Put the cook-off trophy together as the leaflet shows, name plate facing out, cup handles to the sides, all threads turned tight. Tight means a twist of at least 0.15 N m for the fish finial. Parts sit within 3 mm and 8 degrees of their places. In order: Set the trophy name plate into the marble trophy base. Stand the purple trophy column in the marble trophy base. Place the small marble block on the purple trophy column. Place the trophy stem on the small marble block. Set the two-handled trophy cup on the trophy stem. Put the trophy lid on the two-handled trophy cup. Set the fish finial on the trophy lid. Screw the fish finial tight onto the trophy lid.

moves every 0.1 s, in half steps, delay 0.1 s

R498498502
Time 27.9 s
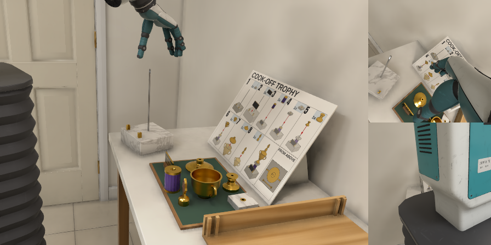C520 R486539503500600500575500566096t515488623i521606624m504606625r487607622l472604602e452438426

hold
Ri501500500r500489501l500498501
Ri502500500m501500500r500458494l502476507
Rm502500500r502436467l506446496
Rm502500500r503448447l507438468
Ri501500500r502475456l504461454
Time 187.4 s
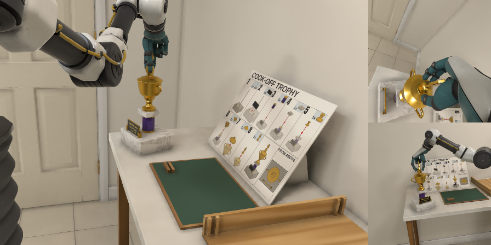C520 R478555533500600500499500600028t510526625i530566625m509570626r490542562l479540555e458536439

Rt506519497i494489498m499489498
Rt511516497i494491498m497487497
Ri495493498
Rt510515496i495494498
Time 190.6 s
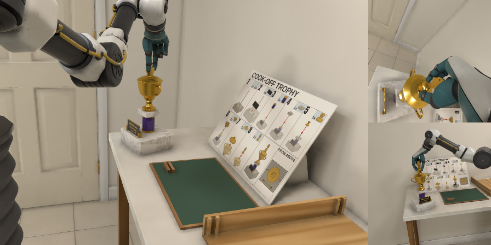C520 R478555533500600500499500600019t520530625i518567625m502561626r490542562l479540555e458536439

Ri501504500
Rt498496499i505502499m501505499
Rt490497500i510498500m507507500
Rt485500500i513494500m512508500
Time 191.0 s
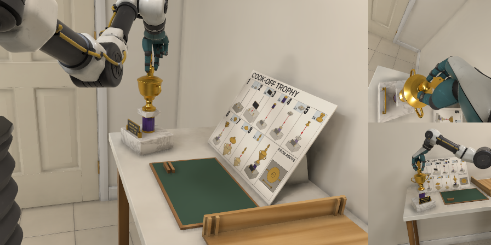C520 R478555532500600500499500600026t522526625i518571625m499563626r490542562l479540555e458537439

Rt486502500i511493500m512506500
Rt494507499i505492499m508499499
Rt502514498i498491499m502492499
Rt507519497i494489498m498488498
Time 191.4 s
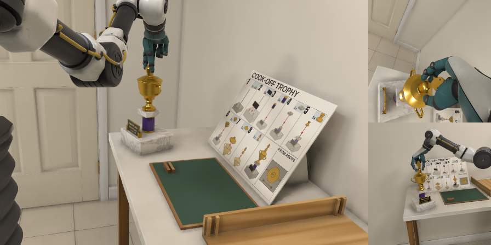C520 R478555533500600500499500600025t506528625i532564625m512571625r490542562l479540555e458536439

Rt510516497i494492498m497488497
Rt510515497
Rt511515496i495494498
Rt511516495i494494497m495489496
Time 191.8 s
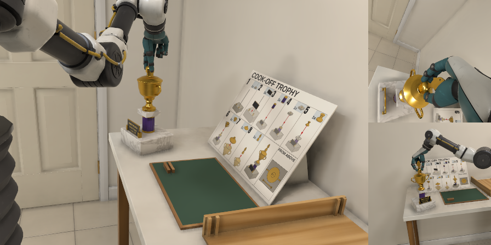C520 R478555533500600500499500600018t509531625i529561625m513567626r490542562l479540555e458536439

Ri493494497m494488496
Rt511517494i493493497m494487496
Rt510518494i493492497m495487496
Ri494492497m496487497
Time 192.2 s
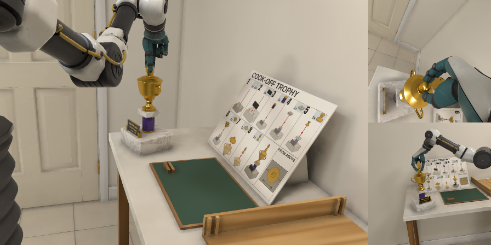C520 R478555533500600500499500600020t513531625i524565625m507566626r490542562l479540555e458536439

Rt508519494i495491497m498487497
Rt503516495m499490497
Rt504509497i499496499m499495498
Rt505499499i500503500m497500499
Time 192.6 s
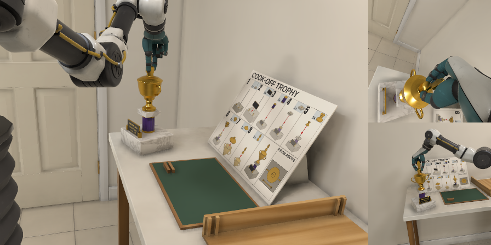C520 R478555533500600500498500600019t517530625i517567625m502562626r490542562l479540555e458536439

Rt506496500i500505500m497502500
Rt503496500i502504500m498503500
Rt497496500i505501500m501504500
Rt494498500i507499500m504505500
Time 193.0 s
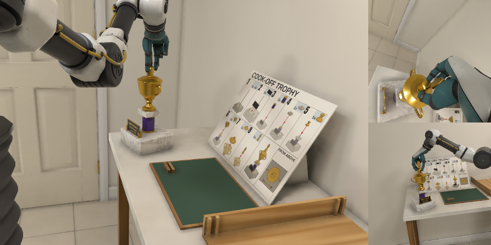C520 R479555533500600500499500600025t522527625i518571625m499563626r490542562l479540555e458537438

Rt493499500i507498500m505504500
Rt501500500i499500500m499500500
Rt499499500i499500500m502502500r500500502l500500502
Rt499499500i499500500m503503500l500499504
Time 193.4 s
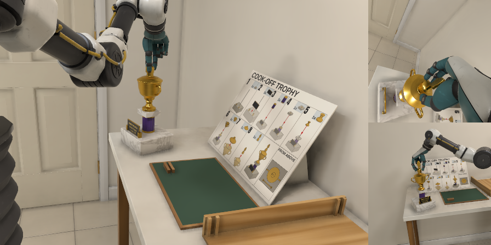C520 R478555533500600500499500600029t516525625i525570625m503568626r490542562l479540555e458536439

Rt497504500i501497500m505496500r500498504
Rt498506500i501496500
Ri500495500
Rt500505500i500495500m500499499
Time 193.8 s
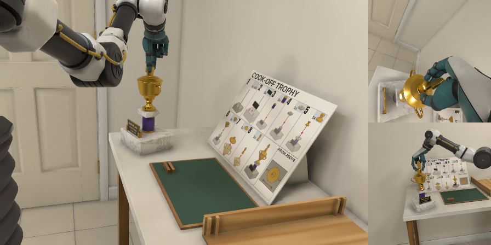C520 R478555533500600500499500600025t515527625i524568625m506566626r490540566l479539559e458536439

Rt500503499i500499500m500497499
Rt501511497i499496499m500493497r500501498l500500499
Rt502516495i499493498m500490497r500500497l501500497
hold
Ri499492498m500490497r500500497
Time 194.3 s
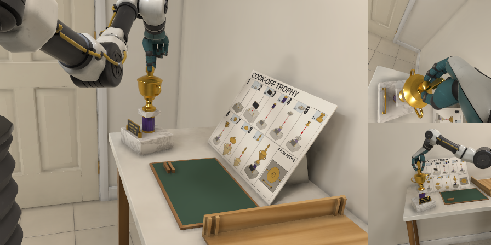C520 R478555533500600500499500600021t515530624i524566625m506565626r490540564l479539558e458536439

R497496497500510500500r500500497l501500498
R497496497500524500500l500500498
R497496497500532500500r500500497l500500498
R498496498500534500500r500500497l500500498
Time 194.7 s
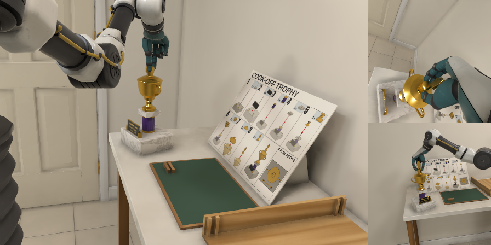C520 R478555533500600500509500600020t514530624i524566625m507565626r490540561l479539555e457537439

R499496496500534500500
R499496496500536498500t504517495m499489496r500501497l500501498
R499496496500536498500t505519494i498492497m499488495l500501498
R501496496500534500500t507521493i498491497m499487494
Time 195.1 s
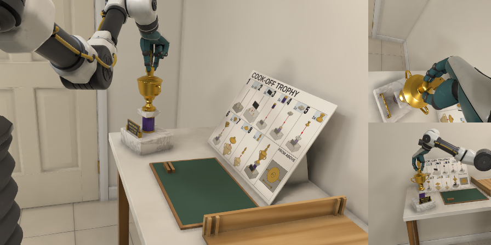C520 R478555533500600500532500595019t512531624i524565625m507565626r490540558l479540553e452538439

R501496496500528500500r499501499l500501499
R501494496500520500500t508521493
R501494496500516498500m499488495r500502499l500501499
R500494498500514498500
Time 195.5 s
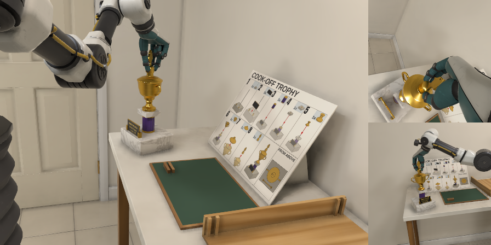C520 R478555533500600500548500588019t512531624i524565625m507564626r490541557l478541551e450538439

R500494498500512500500
R500494498500512500500t509521493i498491497
R499494496500512500500
R497494497500512500500
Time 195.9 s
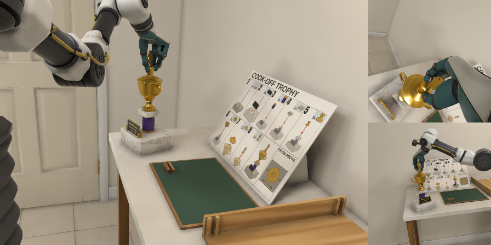C520 R479555532500600500555500583018t514531624i524566625m506561625r490543556l478542551e448537440

R496494499500512500500i497488497m500493498
R496494501500512500500
R496494499500512500500
R496494499500512500500
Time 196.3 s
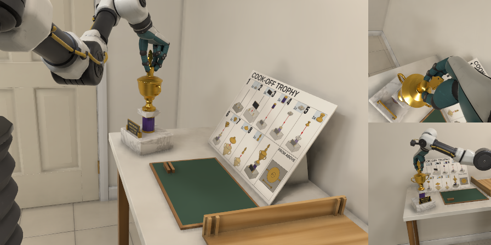C520 R479555532500600500562500579017t513531624i524566625m506561625r490543556l478542551e447536440

R496496499500520500500
R496494499500528500500t509521492
R496494499500526500500
R496494499500518500500
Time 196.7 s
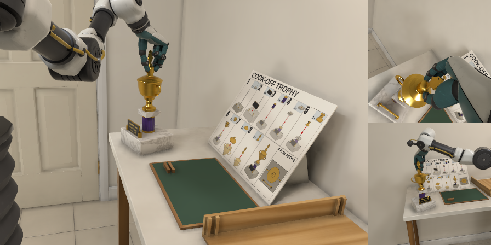C520 R479555532500600500572500569017t512531624i524566625m506561625r490543556l478542551e445535441

R496494499502514500500
R496494499502512500500t512521493m499494497
R494494501500512500500i499488496m500498498
R494494501500512500500
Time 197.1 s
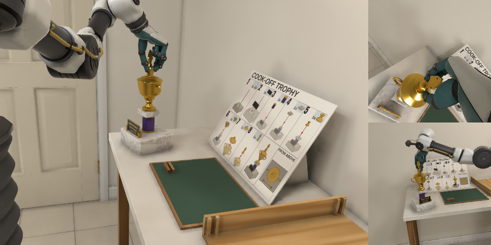C520 R479555532500600500578500562015t513532624i523566625m506557624r490543556l478542551e444533442

R494494501500520500500
R496494501500528500500
R496494501502532500500
R496494501502534500500i497487496m500499501
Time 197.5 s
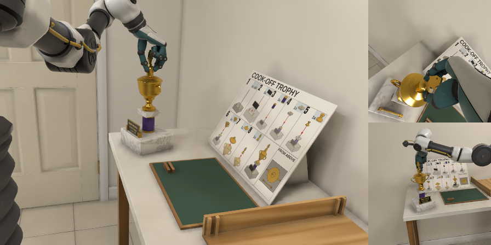C520 R479555531500600499587500550014t513532623i524565625m506557623r490543556l478542551e443530443

R496494499500536500500
R496492501500536500500
R498494502502524500500t512519493i498489496m500496497
R498494502
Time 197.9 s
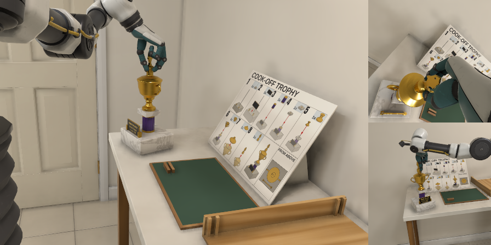C520 R479555531500600500596500528011t513534623i523564625m506557624r490543556l478542551e441523446

Rt512517494
R498494502500502500500m500499500
hold
hold
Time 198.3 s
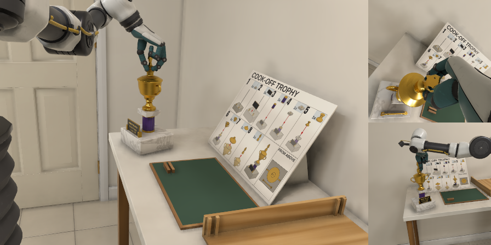C520 R479555531500600500597500525009t514534623i522564624m506553621r490543556l478542551e441521446

hold
R498496500500500500500
hold
hold
R498496502t511517494
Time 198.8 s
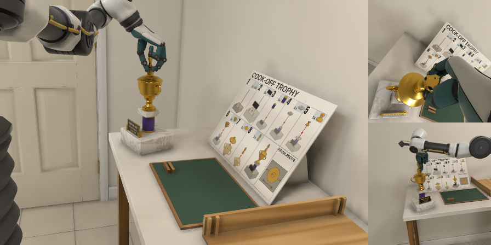C520 R479555530500600499597500525009t514534623i522564624m506553621r490543556l478542551e441521447

hold
Rt506509498i500495499
Rt501500500i500500501
Rt500498500i500502500m500502500
Rt501497500i500504500m500505501
Rt503490500i500511500m500514502r500499502l500499501
